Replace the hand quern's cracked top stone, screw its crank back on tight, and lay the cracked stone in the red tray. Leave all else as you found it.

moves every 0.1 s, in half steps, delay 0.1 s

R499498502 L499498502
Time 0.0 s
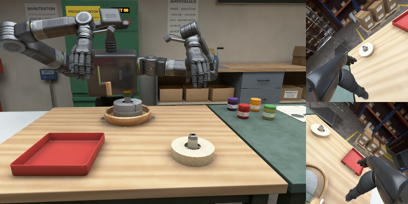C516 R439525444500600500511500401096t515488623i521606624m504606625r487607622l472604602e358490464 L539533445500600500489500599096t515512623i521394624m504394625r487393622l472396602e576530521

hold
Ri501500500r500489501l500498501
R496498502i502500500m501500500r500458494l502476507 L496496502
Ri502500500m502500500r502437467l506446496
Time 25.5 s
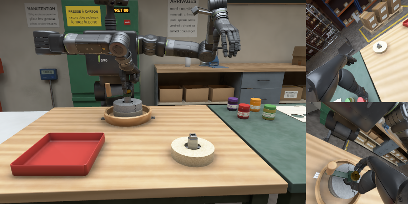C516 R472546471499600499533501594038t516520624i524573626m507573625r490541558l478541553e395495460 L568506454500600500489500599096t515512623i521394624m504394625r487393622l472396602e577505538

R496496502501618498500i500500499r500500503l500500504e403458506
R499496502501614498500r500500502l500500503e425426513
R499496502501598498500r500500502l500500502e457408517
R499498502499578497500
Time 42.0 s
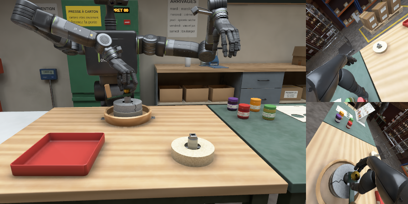C516 R471545471500600501588501453039t515519624i524574626m506574625r490540566l479539560e376469464 L568506454500600500489500599096t515512623i521394624m504394625r487393622l472396602e577505538

R502496501498616499500
R501498503499618502500e617490508
R499498502499620502500e616506509
R499498502499620502500e608558504
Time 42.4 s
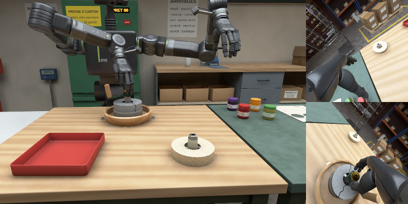C516 R472545471501600501528500404039t515519624i524574626m506574625r490540566l479539560e392473463 L568506454500600500489500599096t515512623i521394624m504394625r487393622l472396602e577505538

R496500502501620503500e594580502
R496500502501614503500e587550514
R495500504501596503500
R498498503501570503500
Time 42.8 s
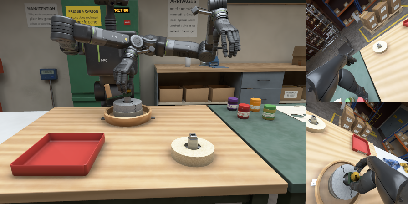C516 R472545470501600500451500413039t515519624i524574626m506574625r490540566l479539560e410483464 L568506454500600500489500599096t515512623i521394624m504394625r487393622l472396602e577506538

R498498503502538501500
R498498503
hold
hold
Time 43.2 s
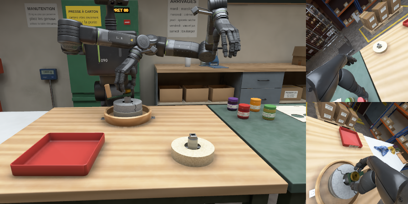C516 R472545471500600500432500427039t515519624i524574626m506574625r490540566l479539560e416486466 L568506454500600500489500599096t515512623i521394624m504394625r487393622l472396602e577506538

Rt500501500i500498500m500499500
Rt500505500i500495500m500495500
Rt500505500i500495500
Rt500505500i500495500m500495500
Rt500504500i500494500m500495500
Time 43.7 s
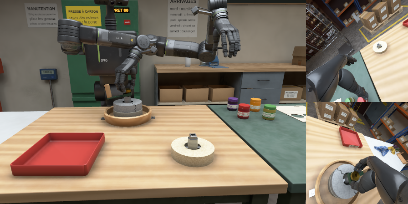C516 R472545471500600500432500427032t515523624i524569626m506570625r490540566l479539560e416486466 L568506454500600500489500599096t515512623i521394624m504394625r487393622l472396602e577506538

Rt500504500i500499500m500495500
Rt500501500m500500499
Rt500507498i499495498m500497498r500500499l500500499
Rt501513497i499491498m500494498r500500497l501500497
R497498501500496500500t501511497
R497498501498474499500t501512497i499491498m500493498r500500497l501501497e493484500
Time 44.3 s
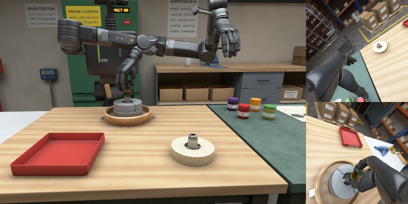C516 R472545471500600500432500427025t515527624i524567625m506567625r490540565l479539558e416486466 L568506454500600500489500599096t515512623i521394624m504394625r487393622l472396602e577506538

R497498501498448499500r500500497
R497498501500418500500t500513497r500500497l500500498
R499498502500396500500t500513496r500500497l500500498
R499498502500384500500
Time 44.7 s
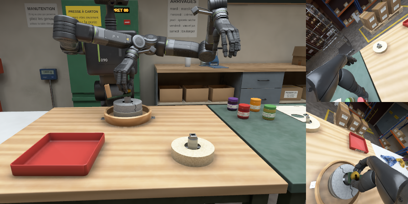C516 R472545471500600500459500409024t516527624i524566625m506566625r490540561l479540555e411482464 L568506454500600500489500599096t515512623i521394624m504394625r487393622l472396602e577505538

R499498502500380500500t500514496r500501497l500501498e397512478
R497498501500380500500t500515496m500493498l500501498
R496498502501382498500t500516495i499492497m500493497
R496498502501388498500t500518495i499492498m500492497r500501499l500501499e393512499
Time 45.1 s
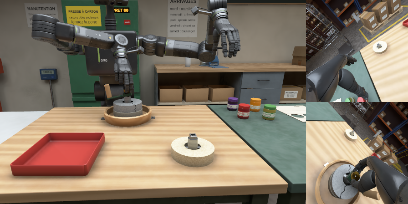C516 R472545471499600500539501408023t516528624i524565625m506566625r490540558l479541552e391483460 L568506454500600500489500599096t515512623i521394624m504394625r487393622l472396602e577506538

R497498501501392498500l500501499
R497498501500402500500r499501499
R497498501501412498500m499491497r499501499
R498498499501420498500
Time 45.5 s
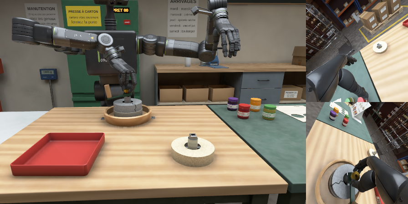C516 R472545471499600500591501459022t517528624i524565625m507566625r490541557l478542551e374485461 L568506454500600500489500599096t515512623i521394624m504394625r487393622l472396602e577505538

R498498499501420498500
R498498499501420498500
R498498499501420498500
R500498500500412500500t498518494r500501500
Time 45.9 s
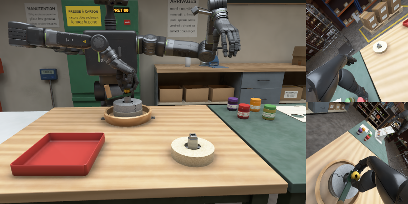C516 R472545471500600500599500513022t517528624i524565625m506566625r490542556l478542551e370489461 L568506454500600500489500599096t515512623i521394624m504394625r487393622l472396602e577505538

R500498500500400500500
R500498500502390501500
R500498500502384501500
R499498502502380501500e613512503
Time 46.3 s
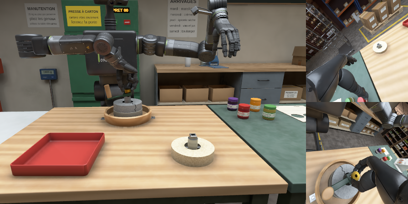C516 R471545471500600499571500570022t517528624i524565625m506566625r490543556l478542551e380499459 L568506454500600500489500599096t515512623i521394624m504394625r487393622l472396602e577505538

R501498503500380500500t496517495i498491497
R501498503499380502500e619468516
R501498503499380502500e610462522
R501496503499390502500e596462525
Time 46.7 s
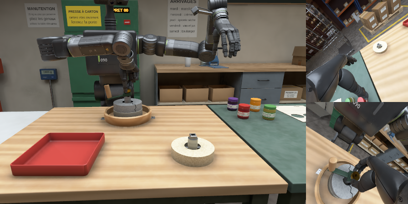C516 R472545471501600500497500600022t517528624i524565625m506566625r490543556l478542551e401499461 L568506454500600500489500599096t515512623i521394624m504394625r487393622l472396602e577505539

R499496504501410503500
R499496504501438503500e553482518
R499496504499468502500
hold
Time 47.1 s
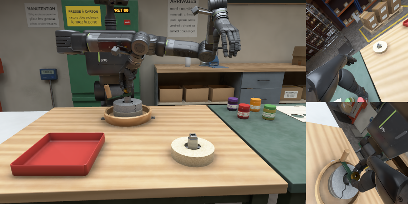C516 R472545470501600501439500579022t516528624i524565625m506566625r490543556l478542551e415494464 L568506454500600500489500599096t515512623i521394624m504394625r487393622l472396602e577505538

R499496504499498502500
hold
hold
Rt497513496i499494498m501493497
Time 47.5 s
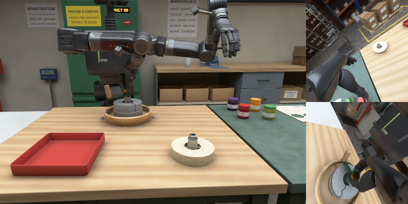C516 R472545470501600500435500576022t516528624i524565625m506566625r490543556l478542551e416493465 L568506454500600500489500599096t515512623i521394624m504394625r487393622l472396602e577505538

R499498504499504502500t499504499i500498499m500498499
R499498504499524502500t500499500i500501500m499500500
R498496506500552500500t500499500i500501500m499501500
R499498504500584500500t500498500i499502500m500501500e447510482
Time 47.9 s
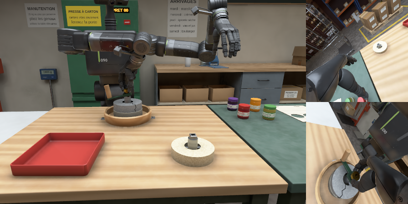C516 R472545470500600500440500580024t516527624i524566625m506568625r490543556l478542551e415494465 L568506454500600500489500599096t515512623i521394624m504394625r487393622l472396602e577505538

R496498502500606500500t500498500i499502500m500502500
R494498501500618500500t500495500i500505500m500506500r500499501l500499501e400504477
R494496501500620500500t500494500i500506500r500499504l500500503
R496496502502620501500t499495500m501503500l501498505e394488490
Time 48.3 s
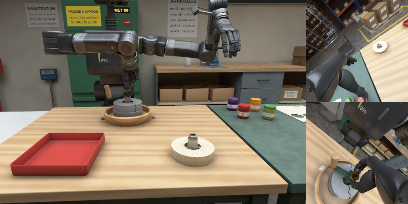C516 R472545471500600499492501600030t516524624i524569625m505569625r490543556l478542551e400495460 L568506454500600500489500599096t515512623i521394624m504394625r487393622l472396602e577505538

R498496503501618498500t499498500m501501500r500499507l500499503
R498498503501618498500l501498504e406460505
R498496503501614498500r500499504e425432513
R498496503501598498500r500500502l501499503e455408518
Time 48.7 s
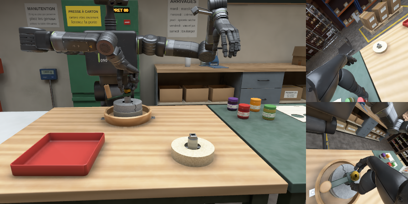C516 R472545471499600499575501566040t515519624i524574625m506574625r490541564l478540556e379491459 L568506454500600500489500599096t515512623i521394624m504394625r487393622l472396602e577506538

R498496503499580497500
R496498502498570499500r500500501
R497500501500566500500l500500501
R496498502500562500500e524424525
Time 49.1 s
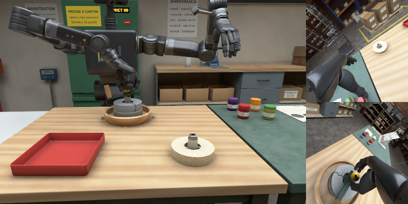C516 R472545471500600500599500512040t515519624i524574625m506574625r490540566l479539559e374473463 L568506454500600500489500599096t515512623i521394624m504394625r487393622l472396602e577505539

R498498503500560500500e515470510
R498498503500560500500e507518493
R500496500501568498500e509554479
R498498499500588500500e532552478
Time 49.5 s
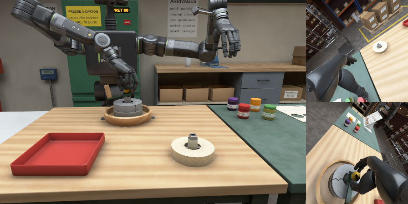C516 R472545471499600500596501471040t515519624i524574625m506574625r490540566l479539560e376466466 L568506454500600500489500599096t515512623i521394624m504394625r487393622l472396602e577505538

R498498499498606499500
R500496500498616499500e601500499
R501498503498618499500
R501498503499620502500
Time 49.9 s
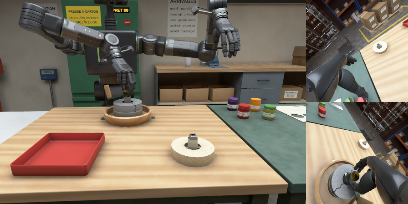C516 R472545471500600501556500417040t515519624i524574625m506574625r490540566l479539560e387472463 L568506454500600500489500599096t515512623i521394624m504394625r487393622l472396602e577505539

R499498502499620502500e606560503
R496498502501620503500
R493502503501614503500
R496500502501594503500e567522518
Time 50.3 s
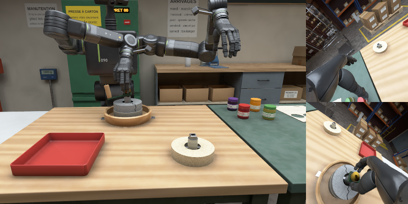C516 R472545471501600500477500403040t515519624i524574625m506574625r490540566l479539560e407480464 L568506454500600500489500599096t515512623i521394624m504394625r487393622l472396602e577506538

R497500505501570503500
R498498503500538500500
R498498503500514500500
hold
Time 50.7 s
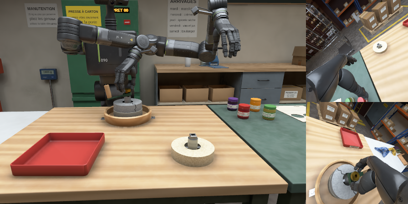C516 R472545471500600500432500426040t515519624i524574625m506574625r490540566l479539560e416484466 L568506454500600500489500599096t515512623i521394624m504394625r487393622l472396602e577505538

hold
Rt500501500i500499500m500499500
R497498501500498500500t500505500i500495500m500495500
hold
R497498501500500500500t500504500i500495500m500495500
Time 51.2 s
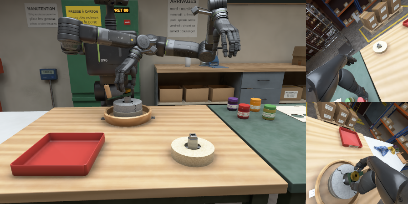C516 R472545471500600500432500427036t515521624i524573625m506572625r490540566l479539560e416484466 L568506454500600500489500599096t515512623i521394624m504394625r487393622l472396602e577505538

Rt500503500i500495500m500495500
Rt500503500i500495500m500495500
Rt500499500i500495500m500495500
Rt500502500i500499500m500499500
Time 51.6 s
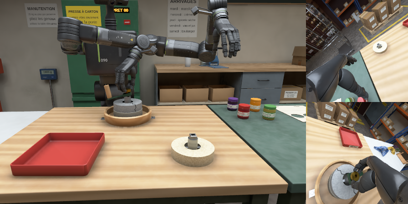C516 R472545471500600500432500427026t515525624i524566626m506566626r490540566l479539560e416484466 L568506454500600500489500599096t515512623i521394624m504394625r487393622l472396602e577505538

Rt501509498i499497499m500496498r500500498l500501498
R498498503500496500500t501516496i499494498m500494497r500500497l501500497
R499498502500476500500t501517496i499493498m500492497r500500497l501500497
R499498502500452500500t501514496r500500497l501501497
R497498501501426498500t500511498m500494498r500500497l501501498
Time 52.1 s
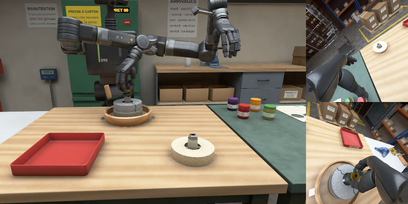C516 R472545471500600500437500423024t515526624i524565625m506565625r490540563l479539557e415484466 L568506454500600500489500599096t515512623i521394624m504394625r487393622l472396602e577505538

R497498501501404498500r500500497l500500498
R497498501500394500500i499494499r500500497l500500498e419500478
R499498502500390500500l500500498
R499498502500390500500t500512497r500501497l500501498
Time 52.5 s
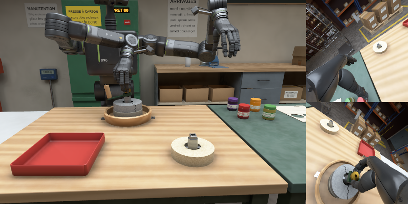C516 R472545471500600500492500400024t515526624i524565625m507565625r490540560l479540554e403481463 L568506454500600500489500599096t515512623i521394624m504394625r487393622l472396602e577505538

R498498503498390499500t501514497i499494498m499493498l500501498
R496498502499390497500t501513497e394506497
R496500502501392498500t501515496i499493498r500501499l500501499
R497498501500400500500t501516496i499492498m500492497
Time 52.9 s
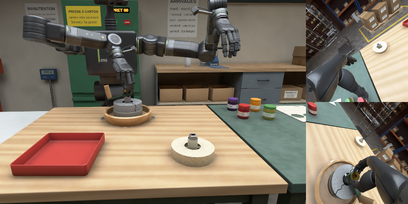C516 R472545471500600500563500422024t515526624i524565625m506565625r490541557l478541552e383483460 L568506454500600500489500599096t515512623i521394624m504394625r487393622l472396602e577506538

R499498502500406500500t500517495r499501499
R499498502501414498500t500516495r499501499
R497498501503420499500
R497498501501420498500
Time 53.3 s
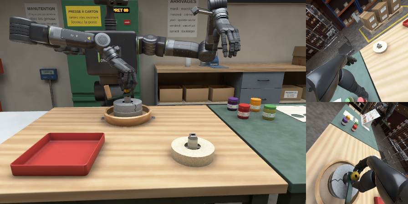C516 R472545471499600500597501477023t515527624i524565625m506565625r490542556l478542551e371484461 L568506454500600500489500599096t515512623i521394624m504394625r487393622l472396602e577506538

R499498502501418498500
R497498501500412500500
R497498501500406500500
R499498502500398500500
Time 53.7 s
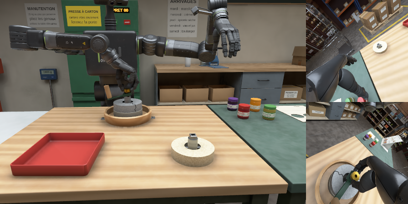C516 R472545471500600500595500533023t515527624i524565625m506565625r490542556l478542551e372492460 L568506454500600500489500599096t515512623i521394624m504394625r487393622l472396602e577506538

R499498502500394500500
R499498502498390499500
R499498502500396500500e598506504
R498498503500414500500
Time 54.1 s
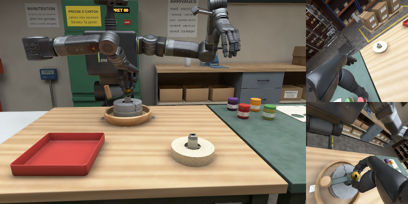C516 R472544471500600500549500587023t515527624i524565625m506565625r490542556l478542551e387501459 L568506454500600500489500599096t515512623i521394624m504394625r487393622l472396602e577506538

R499498502499432502500
R499498502497442501500e557480509
R499496502497452501500e548466508
R499492502497464501500
